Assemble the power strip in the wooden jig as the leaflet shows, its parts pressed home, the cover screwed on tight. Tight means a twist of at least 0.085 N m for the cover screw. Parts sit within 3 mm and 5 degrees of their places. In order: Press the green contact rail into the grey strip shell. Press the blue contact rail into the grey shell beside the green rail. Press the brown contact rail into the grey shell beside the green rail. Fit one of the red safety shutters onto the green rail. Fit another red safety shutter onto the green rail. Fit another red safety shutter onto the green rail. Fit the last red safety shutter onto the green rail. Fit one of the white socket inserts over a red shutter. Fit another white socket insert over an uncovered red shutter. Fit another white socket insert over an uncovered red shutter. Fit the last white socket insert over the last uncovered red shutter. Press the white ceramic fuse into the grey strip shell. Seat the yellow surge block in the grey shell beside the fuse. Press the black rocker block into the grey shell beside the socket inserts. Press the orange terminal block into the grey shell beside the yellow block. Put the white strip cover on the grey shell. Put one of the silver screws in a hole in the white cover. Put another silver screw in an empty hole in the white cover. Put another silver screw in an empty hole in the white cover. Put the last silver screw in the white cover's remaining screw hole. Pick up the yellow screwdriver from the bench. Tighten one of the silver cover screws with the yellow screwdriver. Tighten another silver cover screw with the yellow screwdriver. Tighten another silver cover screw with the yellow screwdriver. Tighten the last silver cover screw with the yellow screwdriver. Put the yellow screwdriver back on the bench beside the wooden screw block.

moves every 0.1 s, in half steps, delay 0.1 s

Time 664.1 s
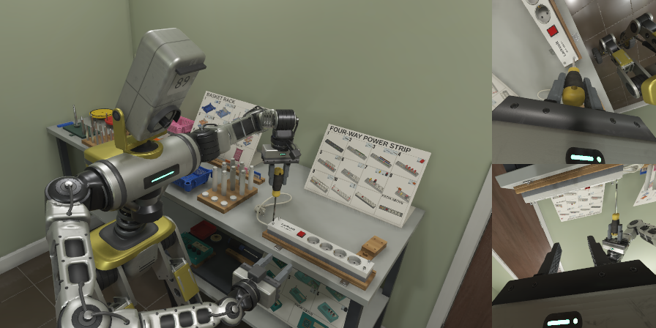C527 R533663435563500578422501563051e436641363 L535646507500600500407500464033e521616573

L500500500500396500500
L498500500500394500500
L500498500500394500500
L500498500500394500500
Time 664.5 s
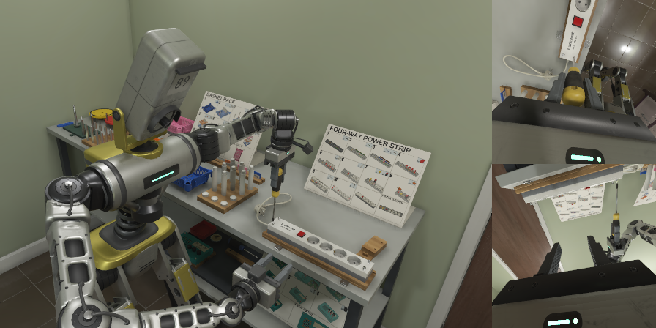C527 R533663435563500578422501563051e436641363 L535646507500600500460500408033e520616573

L500500500500394500500
L500500500500394500500
Re500500502 L500500500500394500500e502506500
L500500500500394500500
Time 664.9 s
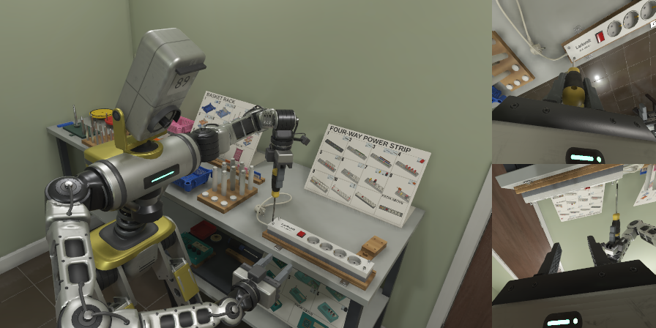C527 R533663435563500578422501563051e436641363 L535646507500600500537500407033e521616573

L500498500500400500500
L498500500500438500500
L500500500
L500500500500496500500
